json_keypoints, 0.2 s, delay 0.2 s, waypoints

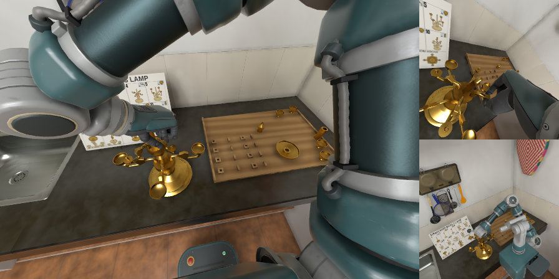R 373 63 263, 1 -4 -100, 67 -74 3, 0, tips 15 35 124, 16 55 126, 7 45 63, -10 42 56, -22 42 51. Base. Head -10 50. Camera 129 -14 543, 63 -11 -77, -18 -98 0
{"arm": {"points": [372.3, 67.9, 383.4, 366.4, 70.7, 263.1, 379.8, 55.9, 263.8], "thumb": [14.7, 35.3, 124.1], "index": [16.3, 54.6, 125.5], "middle": [6.6, 45.4, 62.8], "ring": [-10.0, 42.2, 55.9], "little": [-21.9, 42.1, 50.9]}, "base": [0.0, 0.0, 0.000], "head": [-0.176, 0.873]}

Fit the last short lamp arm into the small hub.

{"arm": {"points": [372.4, 65.6, 379.7, 366.6, 68.3, 259.4, 380.1, 53.6, 260.1], "thumb": [17.0, 50.6, 118.7], "index": [19.0, 38.4, 119.3], "middle": [6.5, 44.5, 63.2], "ring": [-10.5, 41.7, 56.6], "little": [-21.6, 42.1, 50.7]}, "base": [-0.5, 0.3, 0.000]}
